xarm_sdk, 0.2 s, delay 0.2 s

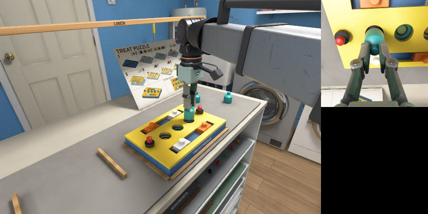R 674 -300 117, 0 0 -100, 0 100 0, 14. Camera 355 143 387, 64 -61 -46, -71 -71 -4
arm.set_servo_cartesian([673.8, -300.4, 117.3, 179.9, 0.0, 179.8])
arm.set_gripper_position(127)

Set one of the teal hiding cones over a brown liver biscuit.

arm.set_servo_cartesian([674.6, -300.6, 102.8, 179.9, 0.0, 179.8])
arm.set_gripper_position(4)
